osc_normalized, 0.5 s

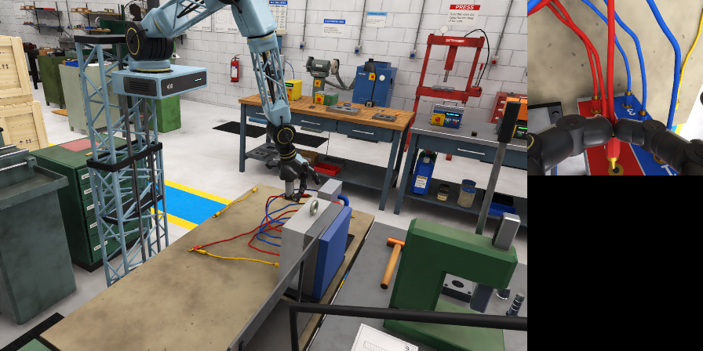R 688 -10 168, 26 28 -92, 15 94 32, 0, tips 0 -15 158, 30 95 177, 0 9 161, -30 94 176. Base. Camera 925 -1160 746, -29 87 -40, 94 34 5

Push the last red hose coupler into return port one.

[0.115, -0.001, -0.016, 0.006, 0.026, 0.103, 1.00, 0.000, 0.006, 0.000, 0.000, 0.000, 0.000, 0.000, -0.012, -0.006, 0.000, 0.000, 0.000, 0.000, 0.000, 0.000]
